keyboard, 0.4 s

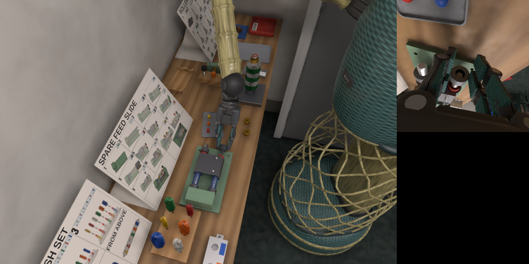R 52 976 641, -13 87 -47, 97 1 -26, 32. Base. Camera 1021, -4 82 58, 100 5 0

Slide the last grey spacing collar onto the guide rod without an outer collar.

> a3 s10 x32
